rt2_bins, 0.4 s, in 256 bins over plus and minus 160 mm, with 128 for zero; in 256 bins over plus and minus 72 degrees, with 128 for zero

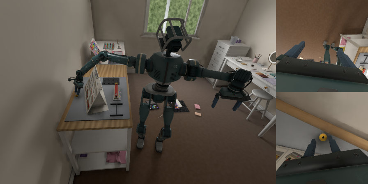R 118 -818 56, 26 -22 -94, -62 -78 1, 42. L 478 328 400, 0 0 -100, 0 -100 0, 110. Base. Camera 1142 -125 906, -81 -7 -59, -13 99 7

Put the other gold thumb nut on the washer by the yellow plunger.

0 129 128 126 129 128 117 158 128 128 128 128 128 128 0 128 128 128
